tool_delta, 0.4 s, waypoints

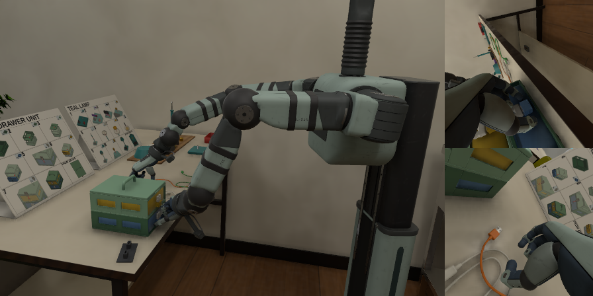R -267 484 1165, 0 100 0, -98 0 -21, 15, tips 14 20 90, 14 59 91, 5 36 63, -8 34 55. L -166 497 944, -78 62 12, -16 -1 -99, 21, tips 12 -17 104, 12 -64 104, 6 -37 60, -9 -35 53. Base. Camera 1323, 1 27 96, 100 -4 0

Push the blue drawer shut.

R500500500500500500499t500500500i500500500m500500500r500500500 L510501473500500500499t500500500i500501501m500500501r500500502 B500500500
